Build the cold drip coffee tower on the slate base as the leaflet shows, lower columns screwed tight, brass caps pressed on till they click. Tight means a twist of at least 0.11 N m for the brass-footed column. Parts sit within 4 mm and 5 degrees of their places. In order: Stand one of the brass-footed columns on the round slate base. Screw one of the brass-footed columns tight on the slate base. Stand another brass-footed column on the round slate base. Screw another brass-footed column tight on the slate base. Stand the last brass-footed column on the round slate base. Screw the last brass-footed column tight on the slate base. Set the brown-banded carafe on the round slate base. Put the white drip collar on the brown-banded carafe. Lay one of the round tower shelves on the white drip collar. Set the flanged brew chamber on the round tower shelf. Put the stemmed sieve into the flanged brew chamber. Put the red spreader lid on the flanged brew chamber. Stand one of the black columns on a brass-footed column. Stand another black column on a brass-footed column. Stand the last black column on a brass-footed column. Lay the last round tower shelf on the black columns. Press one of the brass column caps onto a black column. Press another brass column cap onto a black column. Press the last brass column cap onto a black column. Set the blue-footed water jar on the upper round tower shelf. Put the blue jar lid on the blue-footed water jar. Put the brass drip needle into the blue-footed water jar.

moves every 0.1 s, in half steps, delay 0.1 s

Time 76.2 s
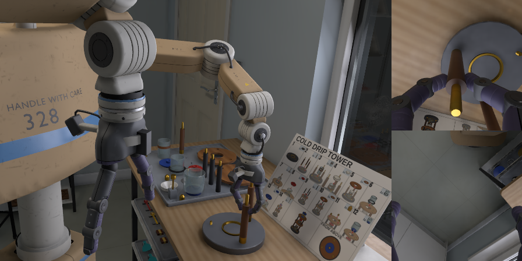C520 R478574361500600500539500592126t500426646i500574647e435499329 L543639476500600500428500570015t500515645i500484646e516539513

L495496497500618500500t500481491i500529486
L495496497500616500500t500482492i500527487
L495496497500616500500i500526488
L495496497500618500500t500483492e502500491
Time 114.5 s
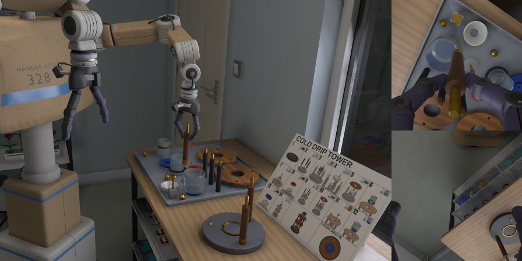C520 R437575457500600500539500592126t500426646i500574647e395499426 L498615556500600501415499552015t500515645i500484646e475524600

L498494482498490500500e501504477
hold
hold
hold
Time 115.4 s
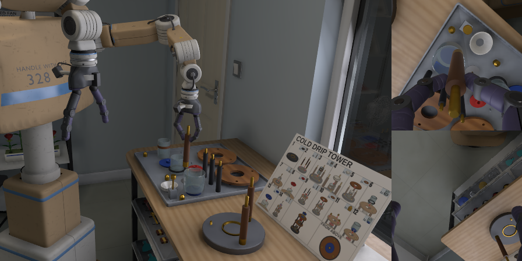C520 R437575458500600500539500592126t500426646i500574647e395499426 L498615554499600500413499549015t500515645i500484646e475524598

hold
L496496501 B501499500
B506494500
B513486500
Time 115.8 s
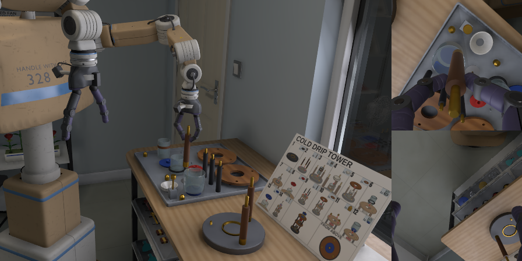C520 R437574457500600500539500592126t500426646i500574647e395499426 L498615554499600500413500549015t500515645i500484646e475524598

B521479501
B527473501
B533467500
B537462500
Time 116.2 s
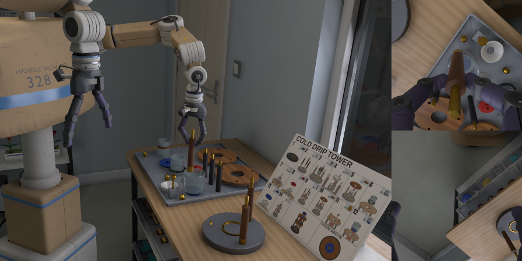C520 R443575445500600500539500592126t500426646i500574647e399499416 L503615542499600500413499549015t500515645i500484646e479525587

B539460501
B541458501
B540460500
B539461500
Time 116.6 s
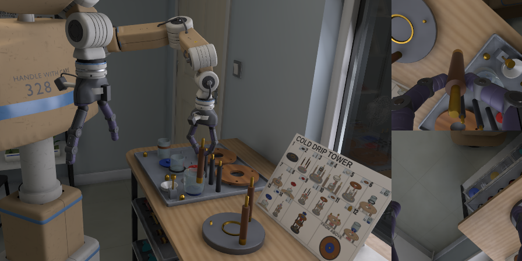C520 R452575421500600500539500592126t500426646i500574647e410499390 L513615518499600500412499548015t500515645i500484646e489524562

B535465500
B530469501
L495496505 B525475501
B517483500
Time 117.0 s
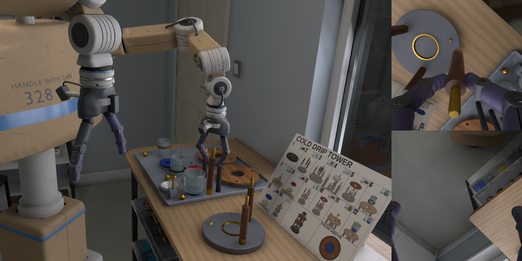C520 R459575405500600500538500592126t500426646i500574647e415499376 L519615502499600500412499548015t500515645i500484646e495524549

B509491500
hold
hold
hold
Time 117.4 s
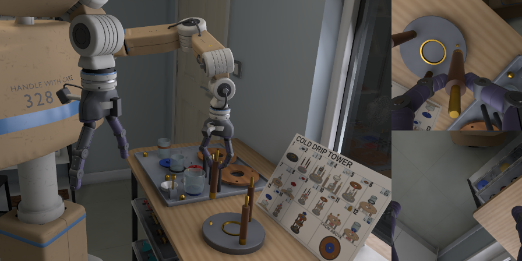C520 R460574402500600500538500592126t500426646i500574647e418499370 L521615498499600500412500548015t500515645i500484646e497524543

hold
hold
hold
hold
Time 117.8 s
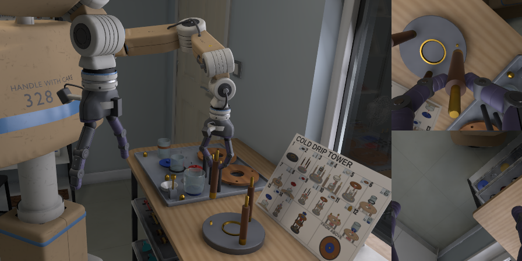C520 R460575401500600500538500592126t500426646i500574647e418499370 L521615498499600500412499548015t500515645i500484646e497524542

hold
L495516503
L495540503
L495564503
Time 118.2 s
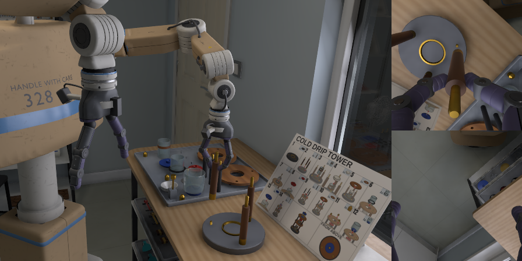C520 R460574402500600500538500592126t500426646i500574647e418499370 L520617499499600500412499548015t500515645i500484646e497525543

L494574501500500498500
L494568501
L494548501
L496524501
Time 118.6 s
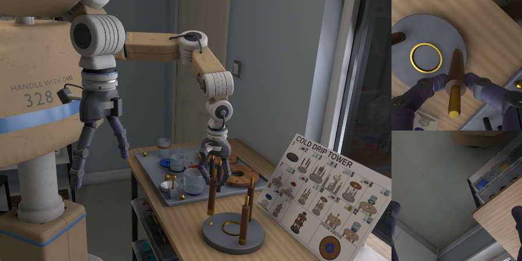C520 R460575402500600500538500592126t500426646i500574647e418499370 L520632499500600500412500548015t500515645i500484646e498534541

hold
L498496500
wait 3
L498496499
hold
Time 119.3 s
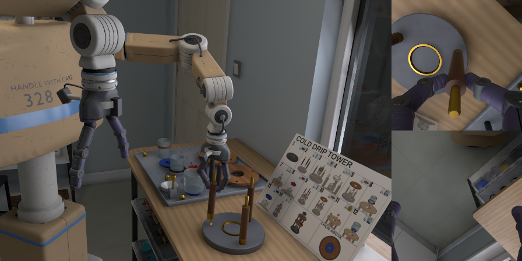C520 R460575402500600500538500592126t500426646i500574647e418499370 L520634499500600500412500548015t500515645i500484646e498537541

L498496499
hold
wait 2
L498498500
L500502500
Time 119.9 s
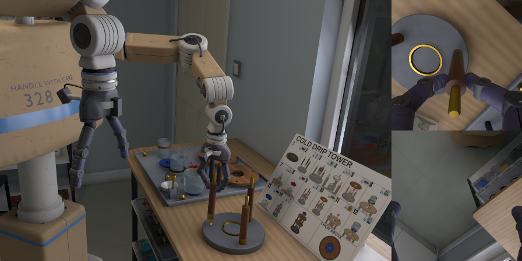C520 R460575402500600500538500592126t500426646i500574647e418499370 L520634499500600500412500548015t500515645i500484646e498537541

L502506500
L500508500
L498506500
L496506501
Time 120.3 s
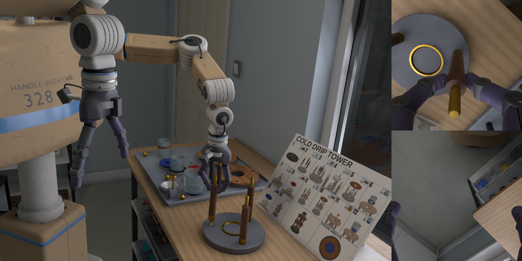C520 R460575402500600500538500592126t500426646i500574647e418499370 L521635498500600500412500548015t500515645i500484646e498538540

L496506501
L496506501
L498506500
L498506500
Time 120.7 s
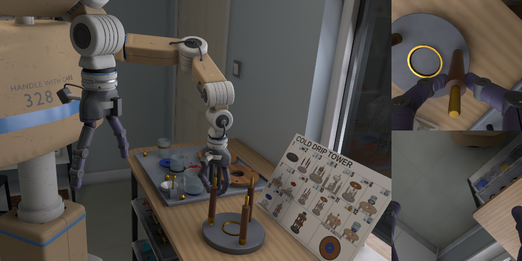C520 R460575402500600500538500592126t500426646i500574647e418499370 L521637499500600500412500548015t500515645i500484646e498539539

L496506501
hold
L498496500500500500500
L500496500
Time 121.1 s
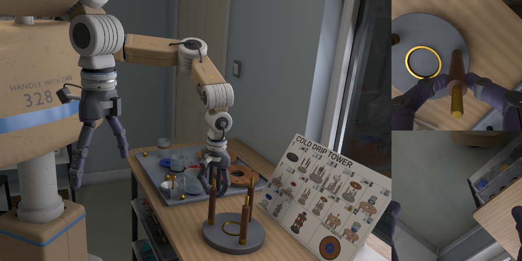C520 R460574402500600500538500592126t500426646i500574647e418499370 L520639499500600500412500548014t500516645i500485646e498540539

hold
hold
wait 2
L500496498500546498500t500476489i500534481
L498496499500592498500t500480491i500529485
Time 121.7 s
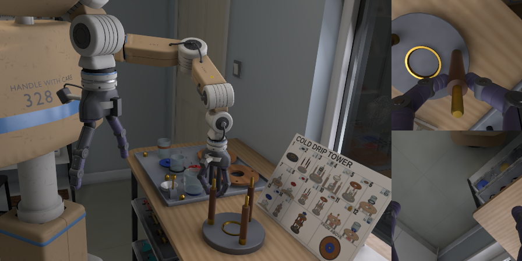C520 R460575402500600500538500592126t500426646i500574647e418499370 L520639499499600500412499548014t500516645i500485646e498540539

L496496501500616498500t500482492i500526487
L496496501500618500500t500484493i500523489
L496496501500620500500t500485494i500521490
L496496501500618500500t500486494i500520491e503496493
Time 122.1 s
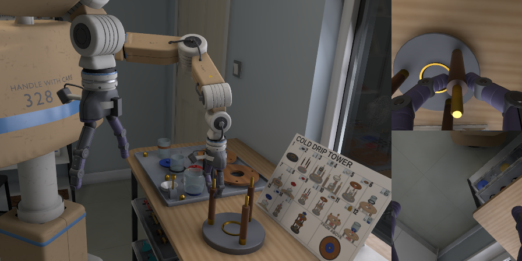C520 R460575402500600500538500592126t500426646i500574647e418499370 L520639499500600500467500594015t500516646i500485646e498537538

L496496499500616500500t500487495i500519492
L498498499500618500500e500500490
L498496499500618500500i500518492e498504492
L498496499500618500500t500487495
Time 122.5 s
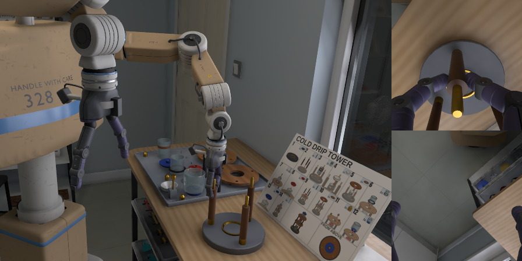C520 R460574402500600500538500592126t500426646i500574647e418499370 L520639499500600500547500588016t500517646i500485646e498535537

L498498499500618500500e501504494
L498498499500620500500i500517493e501508496
L496496499500618500500t500488495
L498496499500616500500e503504493
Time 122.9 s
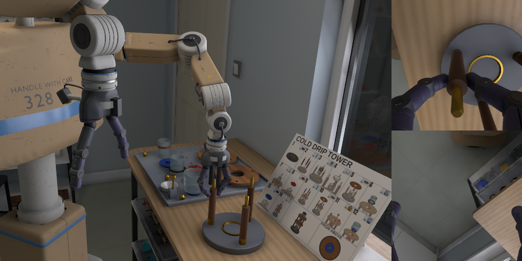C520 R460575402500600500538500592126t500426646i500574647e417500370 L520639499500600500597500524016t500517646i500485646e498536537

L498498499500616500500e501510496
L496498499498618500500
L496498499498618500500e501498494
L496496499500618500500e499508496
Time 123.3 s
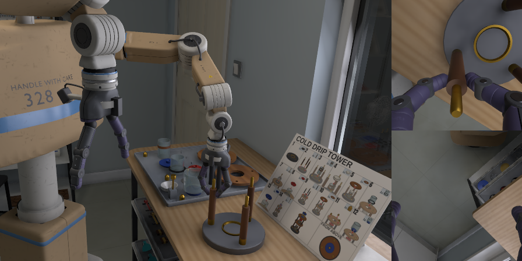C520 R460575402500600500538500592126t500426646i500574647e418499370 L520639499499600500583500445016t500516646i500484646e498536537

L496496499500616498500
L496498499500618500500e500502492
L496496499500618500500e501504494
L496498499500618500500t500490497i500514495
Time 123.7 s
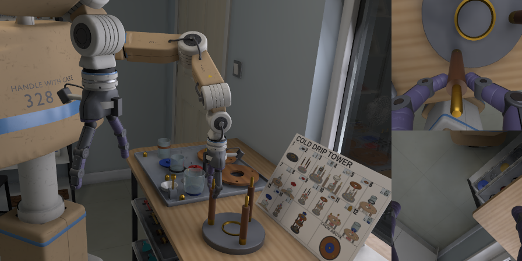C520 R460575402500600500538500592126t500426646i500574647e418499370 L520639499500600500515500401016t500516646i500484646e498535537

L496498499498618500500t500497499i500505498e501506498
L496498499500604500500t500501500i500499500
L496498501500526500500t500504500i500498500
L496498501500440500500t500505500i500496500
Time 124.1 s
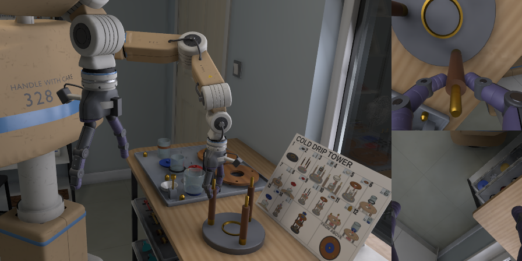C520 R460575402500600500538500592126t500426646i500574647e418499370 L520639499500600500439500421018t500517646i500482647e498535537

L496498501500392500500
L497498503500382500500
L499496502500382500500
L499496502500380500500t500501500i500499500
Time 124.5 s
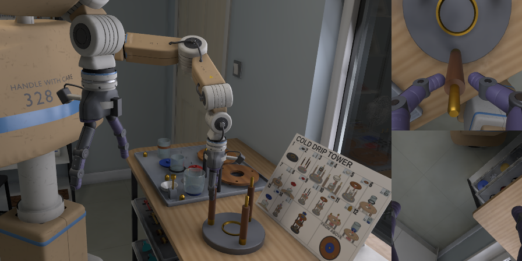C520 R460575402500600500538500592126t500426646i500574647e418499370 L520639499500600500492500400026t500522646i500479647e498539539

L496498501500384500500
L496498501502382500500
L498498500502384500500e499516494
L496498499500382500500
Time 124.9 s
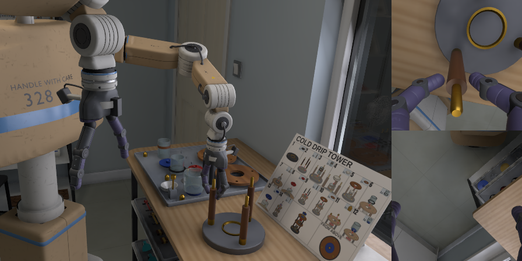C520 R460575402500600500538500592126t500426646i500574647e418499370 L520639499500600500569500428028t500522646i500478647e498544541

L496496501500380500500
L496496501500380500500
L498498500500382500500e499512494
L496498501500384500500e501500494
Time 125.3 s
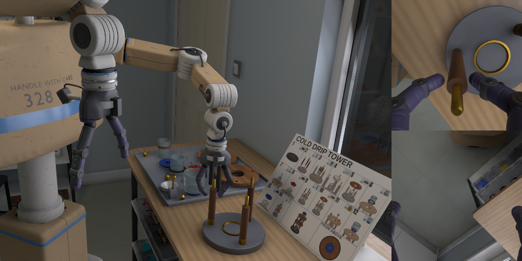C520 R460574402500600500538500592126t500426646i500574647e418499370 L520639499500600500599500513028t500523646i500478647e497548542

L496496501500382500500
L498496500500384500500e501498494
L498498500500384500500
L498496499500386500500e500500492
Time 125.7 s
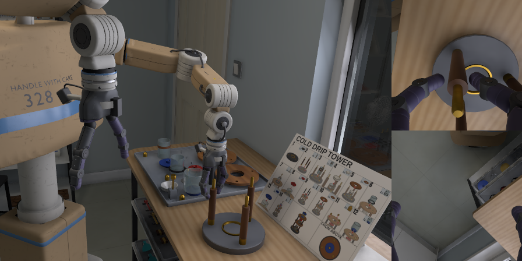C520 R460575402500600500538500592126t500426646i500574647e418499370 L520639499500600500564500577028t500523646i500478647e497548542

L496496501500384500500e501496494
L496496501500382500500
L496496501500382500500e499502496
L496498501500382500500e500502492
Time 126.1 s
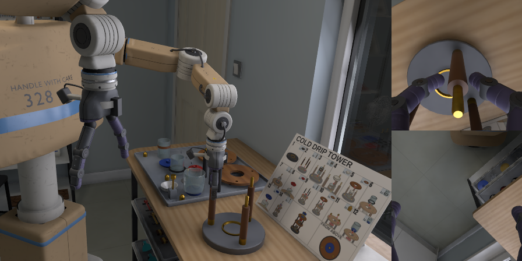C520 R460574402500600500538500592126t500426646i500574647e418499370 L520639499500600500488500599028t500523646i500478647e497548542

L498498500500384500500e500496492
L498498500500384500500t500496500i500505500
L496496501500382500500
L496496501500388500500t500496500i500505500
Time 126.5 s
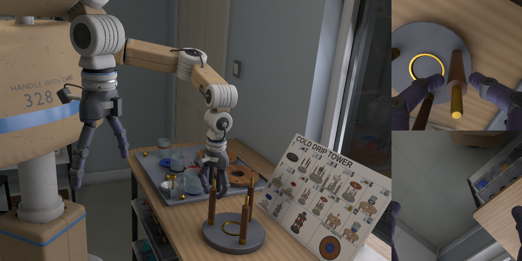C520 R460575402500600500538500592126t500426646i500574647e418499370 L520639499500600500419500558027t500522646i500479647e497548542

L496498501500428500500i500501500e499508494
L496498501500470500500t500494498i500511496
Lt500485494i500524489
Lt500478489i500533482
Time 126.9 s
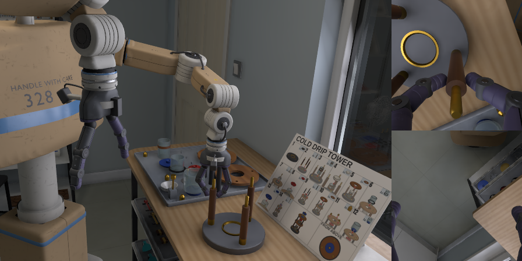C520 R460575402500600500538500592126t500426646i500574647e418499370 L520639499500600500400500508017t500517645i500483646e497550542

Lt500480491i500530484
Li500530485
Li500529486
L494494501t500482492
Li500528486
Lt500483492
Lt500484493i500527487
Lt500485493
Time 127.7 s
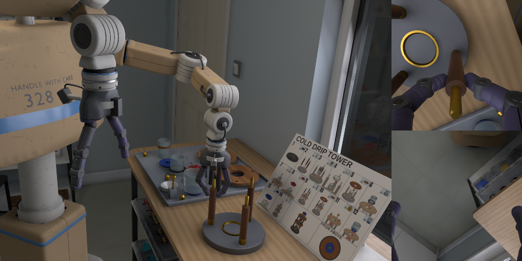C520 R460575402500600500538500592126t500426646i500574647e418499370 L520639499500600500400500508015t500515645i500484646e497550542

L496494501500526500500i500526488
L496494501500570500500e505476486
L496496501500604500500
L496494501500614500500
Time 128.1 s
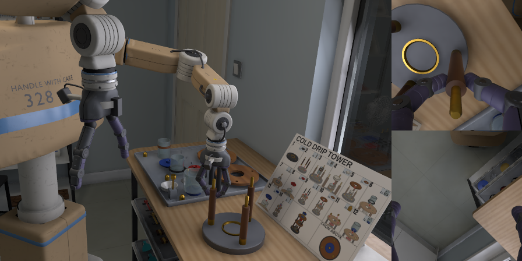C520 R460575402500600500538500592126t500426646i500574647e418499370 L520639499500600500408500538015t500515645i500484646e497548542

L496494501500618500500e502476489
L496496501500618500500
L496494501500620500500
L496494499500616500500
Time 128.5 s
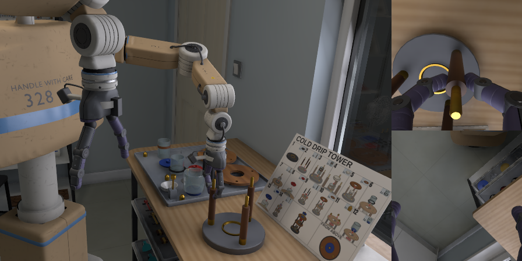C520 R460575402500600500538500592126t500426646i500574647e418499370 L520639499500600500466500594015t500516645i500484646e498543541

L496496499500618500500
L496494499500616500500
L496494499500618500500
L496496499500618500500i500524489
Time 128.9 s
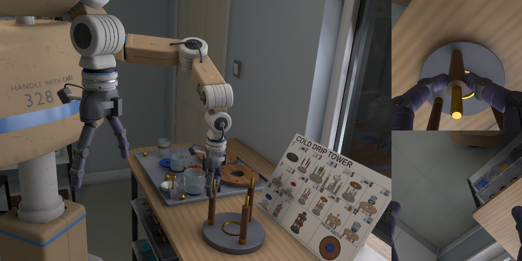C520 R460575402500600500538500592126t500426646i500574647e418499370 L520639499500600500546500589015t500516645i500485646e498540540

L496494499500620500500
L496494499500616500500
L496496499500616500500e501494487
L496496499500618500500e501506494
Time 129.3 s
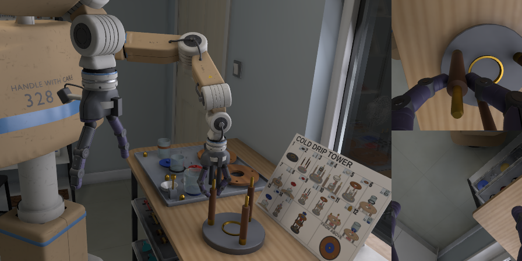C520 R460575402500600500538500592126t500426646i500574647e418499370 L520639499500600500599500515015t500517645i500485646e498536537

L496496499500620500500t500484494i500523490
L496496499500620500500e500502492
L495494497500618500500e501504494
L496496499498616500500t500485494i500521490
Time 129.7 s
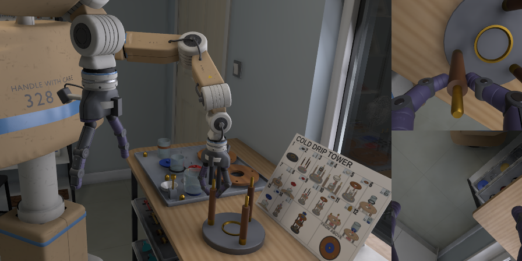C520 R460575402500600500538500592126t500426646i500574647e418499370 L520639499500600500583501444015t500517645i500485646e498536537

L496496499498616500500t500486494i500520491e501498494
L493496497500618500500t500487495i500519492e501506494
L493496497500616500500i500518492e499512496
L494496499500618500500t500488495i500517492
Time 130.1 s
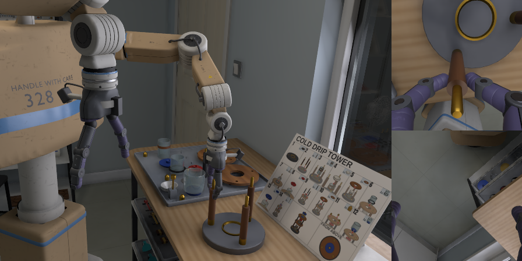C520 R461575402500600500538500592126t500426646i500574647e418499370 L520639499500600500515500401016t500517645i500485646e498535537

L494496499500618500500t500494498i500509497e498502492
L494496499500618500500t500501500i500501500
L494496499500570500500t500503500i500499500e501506496
L496496501500480500500t500505500i500497500
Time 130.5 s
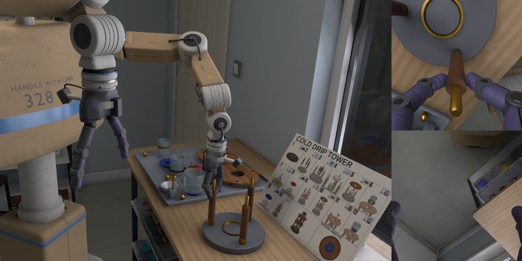C520 R460575402500600500538500592126t500426646i500574647e418499370 L520639499500600501438500421019t500518646i500483647e498535537

L498498500500410500500i500497499
L498498500500386500500t500502500
L498498500500382500500i500497500
L497498503500380500500t500501500i500498500
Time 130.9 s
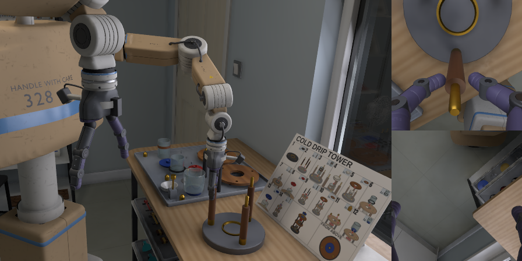C520 R460575402500600500538500592126t500426646i500574647e418499370 L520639499499600500493500400026t500522646i500479646e498539539

L496498501500382500500e499518502
L496496501500384500500
L496496501502382500500
L498498500502382500500
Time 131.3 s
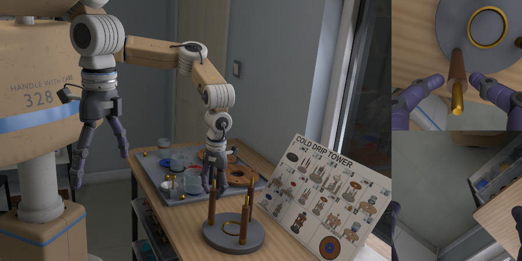C520 R460575402500600500538500592126t500426646i500574647e418499370 L520639499499600499569500428028t500523646i500478647e498543541

L496498501500384500500
L496498501500382500500
L496496501500380500500e499512496
L498498500500382500500e502502489
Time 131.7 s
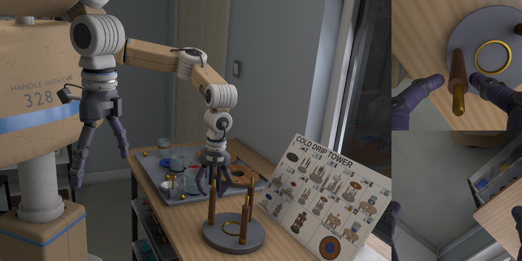C520 R460575402500600500538500592126t500426646i500574647e418499370 L520639499499600500599501513028t500523646i500478647e497548542

L498496500500384500500
L498496500500382500500e501502494
L496498501500382500500e501500494
L496498499500384500500e502496489
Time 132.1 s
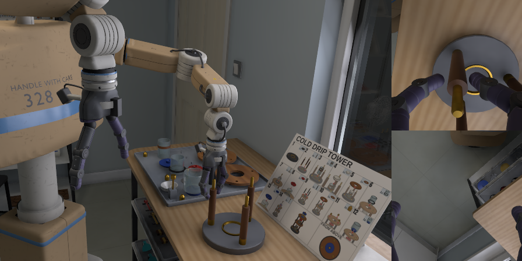C520 R460575402500600500538500592126t500426646i500574647e418499370 L520639499500600499558500582028t500523646i500478647e497548542

L496496501500380500500
L498496500500382500500e499502496
L497498503500380500500e501502494
L496496501500380500500e501494494
